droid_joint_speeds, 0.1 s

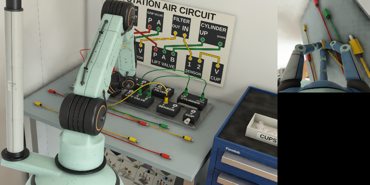R joints -1 39 114 69 59 21, 386 205 19, -13 80 -59, 11 -58 -81, 10, tips 0 -14 144, 11 4 143, -12 4 143. Torso joints 261. Base. Camera -994 -445 934, 84 24 -49, 30 -95 6

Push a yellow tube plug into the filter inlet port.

[-0.01, 0.02, -0.05, -0.01, 0.01, 0.04, 0.86, 0.000, -0.066, 0.003, 0.063, 0.034, 0.010, -0.055, 0.033, 0.009, 0.000, 0.000, 0.000, 0.00]
